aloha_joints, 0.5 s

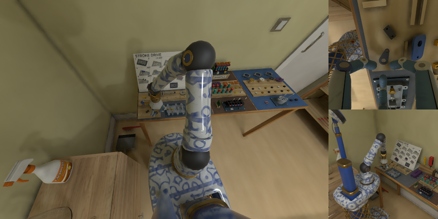R joints 16 37 33 121 -37 33 88, 441 79 22, 0 0 -100, 73 -69 0, 32, tips 0 -24 132, 20 12 133, -21 12 133. Torso joints 527. Base. Head -14 57. Camera 8 133 728, 52 -13 -84, -25 -97 0
[0.286, 0.639, 0.583, 2.112, -0.649, 0.572, 1.528, 0.22, 0.000, -0.024, 0.132, 0.020, 0.012, 0.133, -0.021, 0.012, 0.133, 0.527, 0.000, 0.000, 0.000, -0.251, 1.001]

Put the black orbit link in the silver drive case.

[0.274, 0.677, 0.570, 2.111, -0.707, 0.550, 1.566, 0.22, 0.000, -0.024, 0.132, 0.020, 0.012, 0.133, -0.021, 0.012, 0.133, 0.527, 0.000, 0.000, 0.000, -0.253, 1.000]
